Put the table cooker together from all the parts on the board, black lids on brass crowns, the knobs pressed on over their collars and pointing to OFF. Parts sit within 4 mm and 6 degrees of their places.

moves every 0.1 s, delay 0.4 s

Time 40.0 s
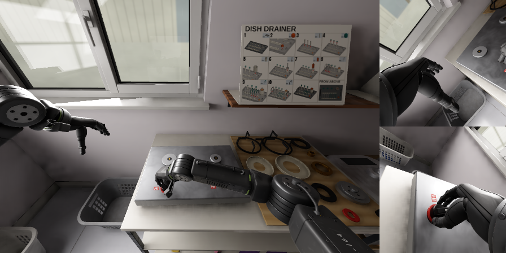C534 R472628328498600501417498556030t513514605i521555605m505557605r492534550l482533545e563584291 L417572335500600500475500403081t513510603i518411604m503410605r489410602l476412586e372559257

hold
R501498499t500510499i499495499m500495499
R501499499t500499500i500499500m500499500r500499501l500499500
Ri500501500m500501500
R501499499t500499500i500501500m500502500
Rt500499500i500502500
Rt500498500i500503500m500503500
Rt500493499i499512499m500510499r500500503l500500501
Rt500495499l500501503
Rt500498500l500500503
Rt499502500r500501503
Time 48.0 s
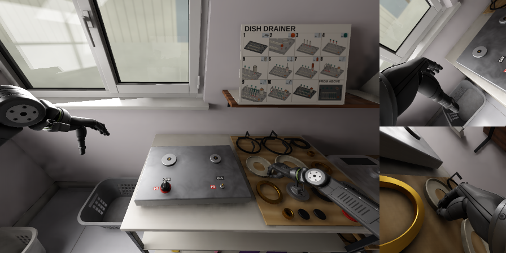C534 R603643350490597524461474588000t512535604i520544605m506544605r492533552l483533547e615586249 L417572335500600500475500403081t513510603i518411604m503410605r489410602l476412586e371559257

R499463499
R496464500
R491464501
R481467502500496500500t507536475m497478485r500501499l500501499
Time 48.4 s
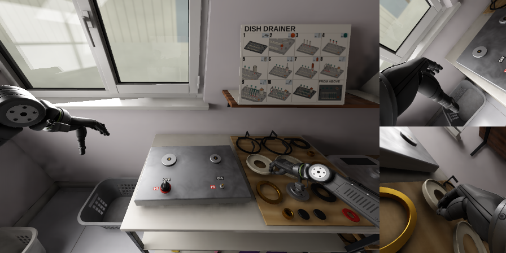C534 R603634350490597524461474589000t513535604i520543605m506544606r492533550l482533545e617581248 L417572335500600500475500403081t513510603i518411604m503410605r489410602l476412586e371559257

R470470503500493500500
R456475505500488500500e496491514
R444479506500485500500
R437483507500483500500r500501499
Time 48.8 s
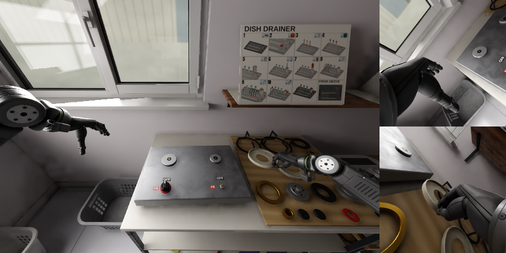C534 R602622350489597524461474589000t513535604i520544605m506544606r492534549l482534544e619575246 L417572335500600500475500403081t513510603i518411604m503410605r489410602l476412586e371559257

R435484507500482500500
R435485508500482501500
R435485508500482501500
R437486507501483501500e477499534
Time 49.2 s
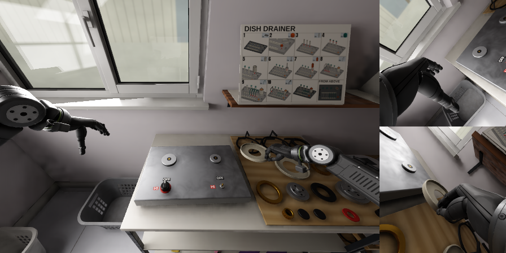C534 R586612352487597522449474582000t513535604i520544605m506544606r492535548l482535543e618572253 L417571335500600500475500403081t513510603i518411604m503410605r489410602l476412586e371559257

R441489506501484501500
R455499504501487501500
R472509502500490500500
R488511500500494500500
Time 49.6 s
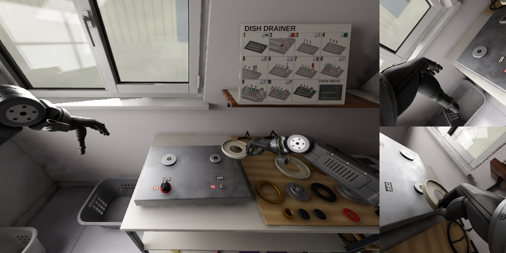C534 R563607355482597518433475570000t513535604i520544605m506544606r492536547l482535543e611572264 L417571335500600500475500403081t513510603i518411604m503410605r489410602l476412586e371559257

R496507499
hold
hold
hold
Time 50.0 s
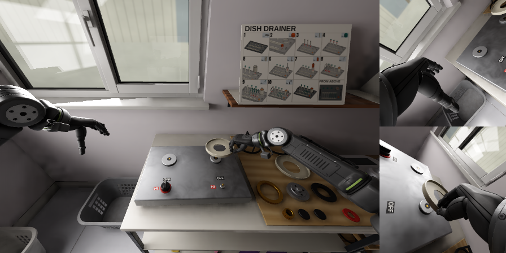C534 R549608357480597515423474559000t513535604i520544605m506544606r492536547l482535543e605574271 L417572335500600500475500403081t513510603i518411604m503410605r489410602l476412586e372559257

hold
R501499499
R502499499
hold
hold
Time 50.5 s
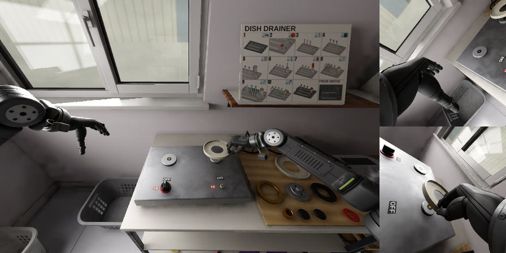C534 R548609357479597515422474558000t513535604i520544605m506544606r492536547l482535543e605574271 L417572335500600500475500403081t513510603i518411604m503410605r489410602l476412586e372559257

hold
R500510500
R498520501
R497529501t507535476m497477484
R497530502
R498529500
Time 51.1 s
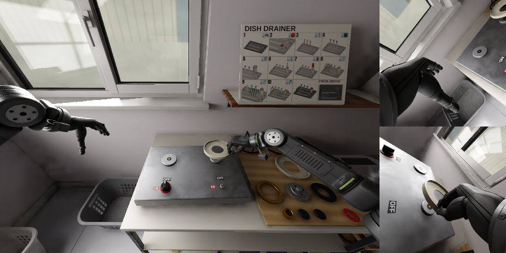C534 R548609357479597515422474558000t513535604i520544605m506544606r492536547l482535543e605575271 L417572335500600500475500403081t513510603i518411604m503410605r489410602l476412586e372559257

R500525499
R504517497
R506511495
R506508495e503501496
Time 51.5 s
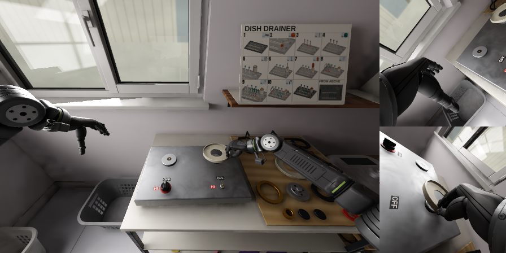C534 R547618358479597515422474557000t513535604i520544605m506544606r492536547l482535543e602580271 L417572335500600500475500403081t513510603i518411604m503410605r489410602l476412586e372559257

R504509496
R503510498
R502511498t504528485i495484492m498482489
R502508498t501510496i498494498m499494497
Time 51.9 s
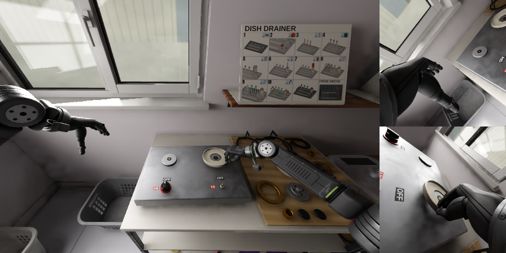C534 R548625358479597515422474557000t513535604i520544605m506544606r492536547l482535543e602583270 L417572335500600500475500403081t513510603i518411604m503410605r489410602l476412586e372559257

Rt500499500i500501500m500501500
Ri499502500
Rt500499500i500502500m500501500
R501499499t500498499i500502499m500501499
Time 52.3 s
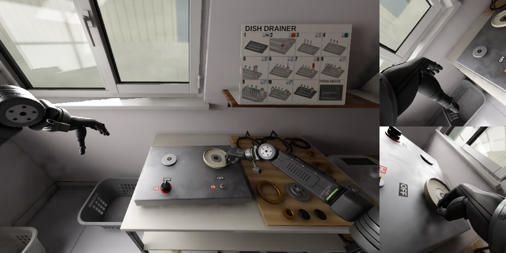C534 R548628357479597515422474557000t513535604i521544605m505544606r492536547l482535543e602584270 L417572335500600500475500403081t513510603i518411604m503410605r489410602l476412586e372559257

Rt500494500i500505499m500506499r500499501l500500501
Rt500492500i500508499m500509498r500498503
Ri499507500r500499505l500498504
Ri499503501m500503500l500499503
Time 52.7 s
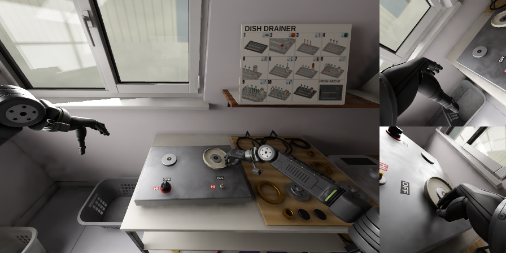C534 R549629357479597515422474558001t513533604i520547606m505547607r492536547l482535543e602584270 L417572335500600500475500403081t513510603i518411604m503410605r489410602l476412586e372559257

Rr500500502l501499505
Rt499499501i500499500r500500502
Rm500499500l501499502
Rr500500502l500500501
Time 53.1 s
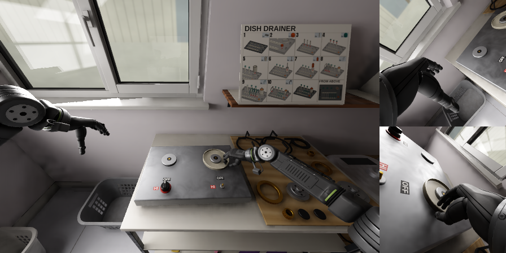C534 R549629357479597515422474558017t513526604i520555605m505555605r492534551l482534545e602584270 L417572335500600500475500403081t513510603i518411604m503410605r489410602l476412586e372559257

Rl500500501
R500499499r500500502l500500501
hold
hold
hold
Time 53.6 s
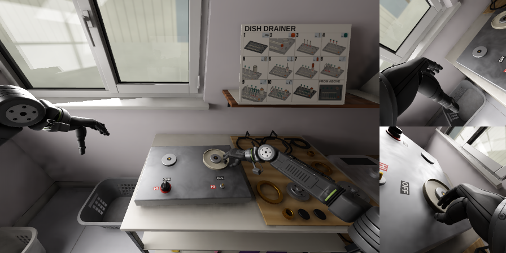C534 R549629357479597515422474558017t513525605i520554605m505554605r492534555l482533550e602584270 L417572335500600500475500403081t513510603i518411604m503410605r489410602l476412586e372559257

R507492496
R515486493499501499500
R533487487498502498500
R548494481497503497500t500498500i500503500m500502500
R560501477497504496500t500492500i500508500m500508500
R564503476496504496500e524490470
R565504475496504495500
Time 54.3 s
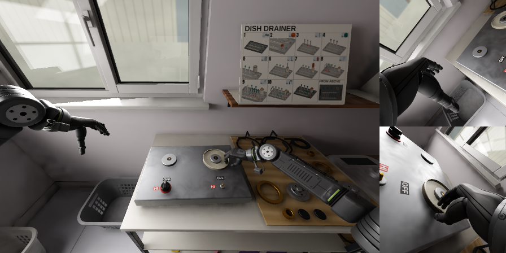C534 R550627357480597515422475558017t512525605i520554605m505554605r492534555l482533550e603583269 L417572335500600500475500403081t513510603i518411604m503410605r489410602l476412586e372559257

R565503475496504495500
R565504475496504495500
R565504475496504495500
R565504475495504495500
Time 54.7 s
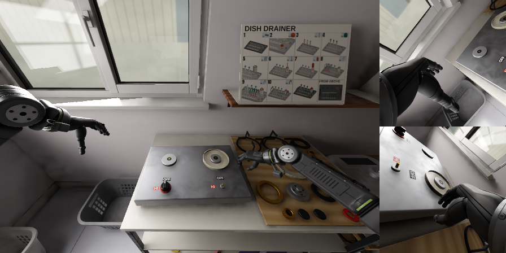C534 R568626350484598513424480562029t512519605i520560605m506560605r492534555l482533550e611580260 L417571335500600500475500403081t513510603i518411604m503410605r489410602l476412586e371559257

R565504475495504495500
R564503476496505495500e508492484
R561503477496505496500e507490489
R550502480497504496500e505493493
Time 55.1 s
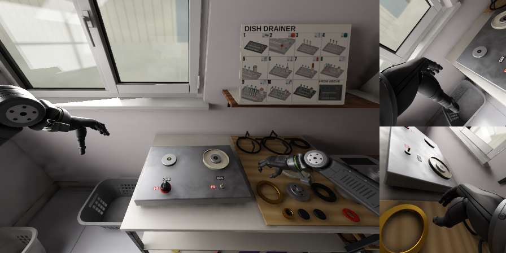C534 R594628340491599508427488567033t512517605i520562605m506562605r492534555l482533550e618577249 L417572335500600500475500403081t513510603i518411604m503410605r489410602l476412586e371559257

R538501485497502497500
R522501491
hold
R502500498
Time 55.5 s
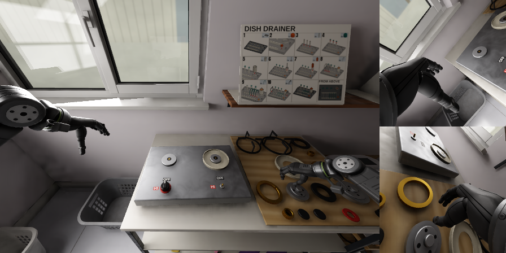C534 R615629332496600503430495571033t512517605i520562605m506562605r492534555l482533550e621575244 L417572335500600500475500403081t513510603i518411604m503410605r489410602l476412586e371559257

hold
hold
hold
hold
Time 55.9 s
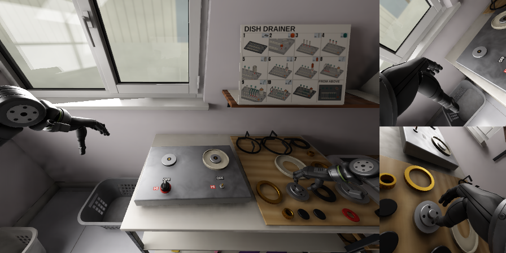C534 R623630329498600501431498572033t512517605i520562605m506562605r492534555l482533550e621575244 L417572335500600500475500403081t513510603i518411604m503410605r489410602l476412586e371559257

R499499500
hold
hold
R499500499
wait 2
R500506498
R500513498500501499500
R500518498
R500519499
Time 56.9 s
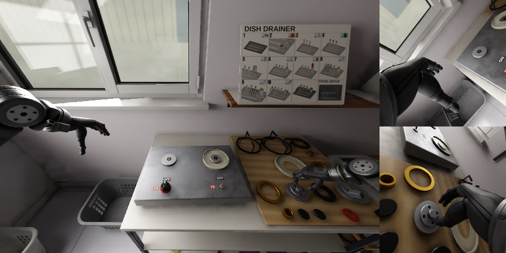C534 R623630329498600501431498572033t512517605i520562605m506562605r492534555l482533550e621575244 L417572335500600500475500403081t513510603i518411604m503410605r489410602l476412586e371559257

R500516499
R499512499
hold
hold
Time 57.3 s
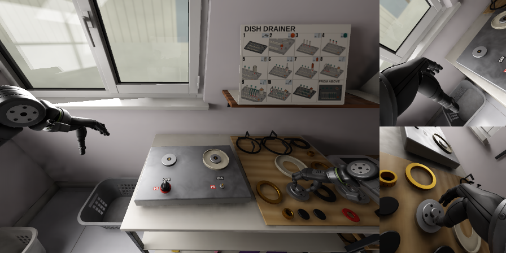C534 R623634329499600501431498573033t512517605i520562605m506562605r492534555l482533550e620576244 L417572335500600500475500403081t513510603i518411604m503410605r489410602l476412586e371559257

R500501499
Rt500506500i500495500m500495500
hold
Rt500506500i500495500m500495500
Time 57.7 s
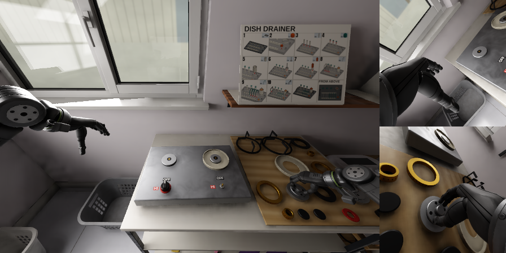C534 R623638329499600501431499573033t512517605i520562605m506562605r492534555l482533550e620578245 L417572335500600500475500403081t513510603i518411604m503410605r489410602l476412586e371559257

Rt500506500i500495500m500495500
Rt500506499i500495500m500495500
Rt500506499i500495500m500499500
Rt500507500i500500499m500501500
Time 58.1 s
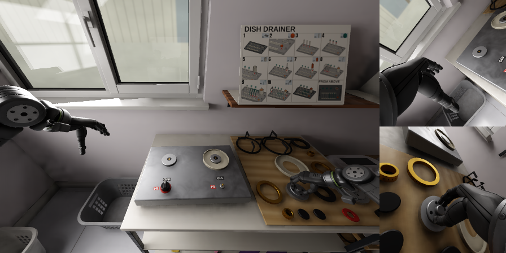C534 R623638329499600501431499573026t512519605i520558605m506558605r492534555l482533550e620578245 L417572336500600500475500403081t513510603i518411604m503410605r489410602l476412586e371559258

Rt500505500i500501500
Rt501507498i499495499m500495499
Rt502513495i499490498m499490497r500500498l500500498
Rt502519492i498486496m499488495
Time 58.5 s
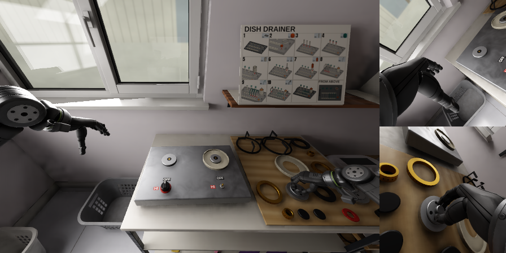C534 R623638329499600501431499573018t512524605i520554606m506556606r492534555l482533550e620578245 L417572336500600500475500403081t513510603i518411604m503410605r489410602l476412586e372559257

Ri498488496r500500498l501500498
Rt502520493m500490496r500500498l501500498
Rr500500498
Rr500500498l500500498
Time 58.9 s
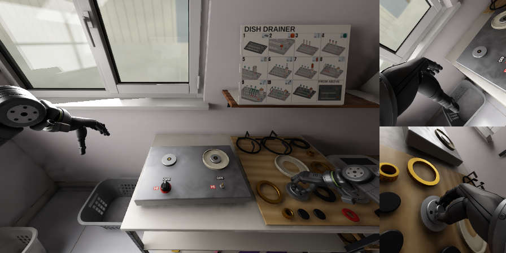C534 R623638329499600501431499573015t513526604i520553605m505554605r492534554l482533549e620578245 L417572336500600500475500403081t513510603i518411604m503410605r489410602l476412586e371559257

hold
Rr499500498l500500498
hold
R500495499r500500498l500501498
R500486499
R495477502
R485473505i498489496r500501499l500501499
R471475511
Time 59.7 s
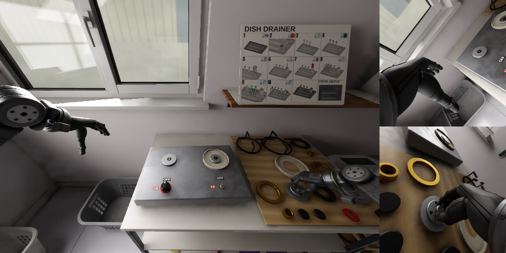C534 R623638329499600501431499573014t513526604i520552605m505553605r492534550l482533545e620578245 L417572335500600500475500403081t513510603i518411604m503410605r489410602l476412586e371559257

R457480517501499500500e499493509
R447485522e496495515
R442487524r499501499
R439487524500499501500
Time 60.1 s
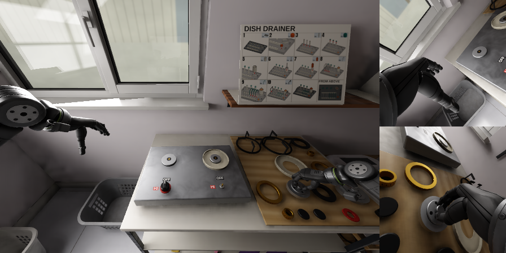C534 R621633329499600501431499573014t512526604i520552605m505553605r492534549l482534544e620576244 L417572335500600500475500403081t513510603i518411604m503410605r489410602l476412586e371559257

R439487524
R439487524
R440487525e483498532
R440488524e481496533
